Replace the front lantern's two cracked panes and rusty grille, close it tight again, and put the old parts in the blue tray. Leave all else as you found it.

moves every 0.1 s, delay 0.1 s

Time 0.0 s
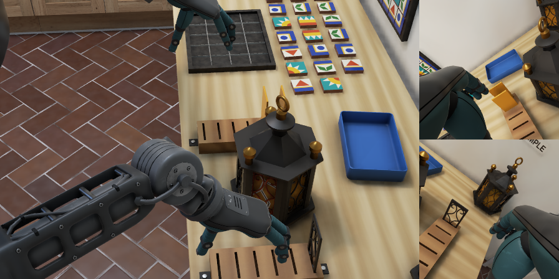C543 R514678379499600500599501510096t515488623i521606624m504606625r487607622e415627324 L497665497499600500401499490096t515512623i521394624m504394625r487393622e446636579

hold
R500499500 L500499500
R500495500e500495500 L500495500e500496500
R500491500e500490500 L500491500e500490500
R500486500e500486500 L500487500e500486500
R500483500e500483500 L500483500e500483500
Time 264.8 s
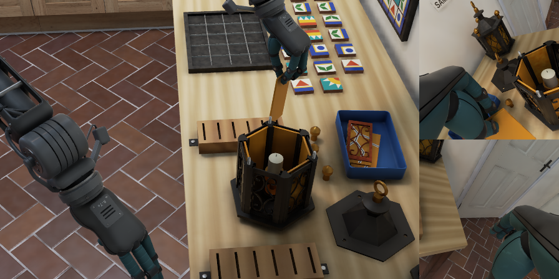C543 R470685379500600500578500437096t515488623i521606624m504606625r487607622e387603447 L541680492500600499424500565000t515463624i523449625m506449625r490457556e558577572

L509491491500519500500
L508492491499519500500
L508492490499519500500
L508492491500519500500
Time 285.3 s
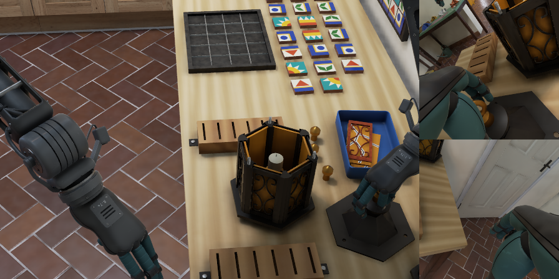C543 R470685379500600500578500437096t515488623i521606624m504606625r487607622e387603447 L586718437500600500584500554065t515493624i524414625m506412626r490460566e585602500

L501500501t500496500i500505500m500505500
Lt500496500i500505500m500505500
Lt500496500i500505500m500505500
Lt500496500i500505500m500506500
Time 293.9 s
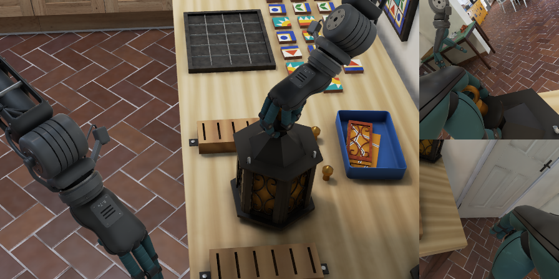C543 R470685379500600500578500437096t515488623i521606624m504606625r487607622e387603447 L536682454490599494582511556024t516473622i523430624m506436624r490457556e596582529

Lt500502500i500498500m500498500
L501500500t500503500i499497500m500496500
Lt500509501i499490501m500485501r500501502
L500501500t500523502i500477501m500474501r500501505
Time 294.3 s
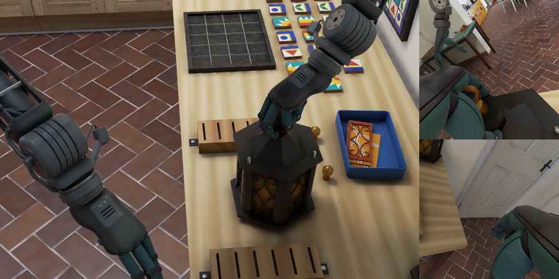C543 R470685379500600500578500437096t515488623i521606624m504606625r487607622e387603447 L536681453491599494582511556032t516477622i523426624m506433624r490457556e596582529

Li500481501m500479501r500503506
L500499501t500511501i501493500m500489500r500502506
L501494501r500501505
L500488500
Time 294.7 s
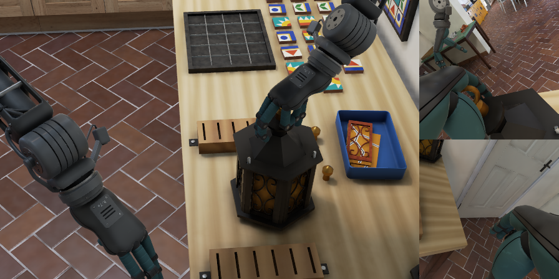C543 R470685379500600500578500437096t515488623i521606624m504606625r487607622e387603447 L536681454491599494582511556073t515497625i524409626m506410625r490460564e596581529

L500479500
L500473500
L500477500
L499484500
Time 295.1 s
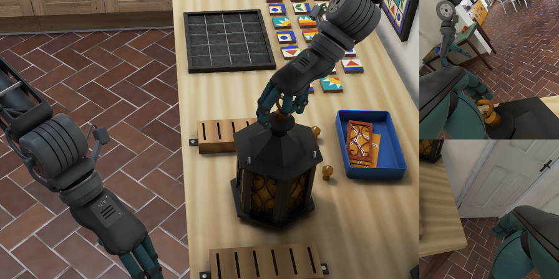C543 R470685379500600500578500437096t515488623i521606624m504606625r487607622e387603447 L536672454491599494582511556072t515497625i524409626m506410625r490460566e597577532

L499492500
hold
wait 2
Lt500502500i499498500m500505499
Lt500506500i496493500m499522491
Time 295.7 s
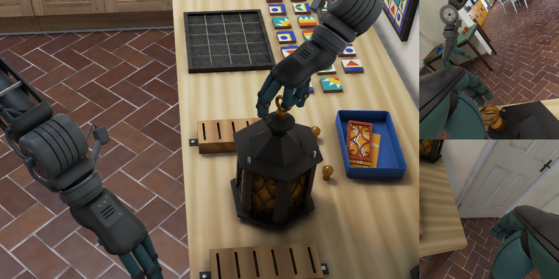C543 R470685379500600500578500437096t515488623i521606624m504606625r487607622e387603447 L536669454491599494582511556072t515497625i524409626m506410625r490460566e598575533

Lt499511499i493488499m499542470
Lt500513498i493488498m500538456
hold
hold
